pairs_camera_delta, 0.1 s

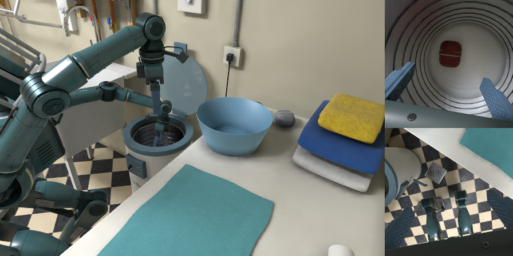R -110 -83 782, -1 84 54, 18 53 -83, 110. L -189 77 1448, -25 89 37, 16 -34 93, 100. Camera 1433, 2 -84 -54

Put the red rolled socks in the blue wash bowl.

R: position x=+0 y=+0 z=+0 | L: position x=-6 y=+48 z=+22 rotation rx=-0.4 ry=+6.6 rz=+2.6
